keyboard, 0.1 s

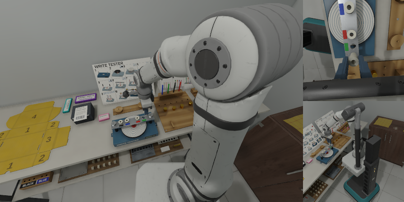R -33 519 404, 0 100 0, -27 0 96, 22. Base. Camera 1544, 0 74 68, 100 0 0

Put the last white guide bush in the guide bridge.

> a6 f5 s1 x6
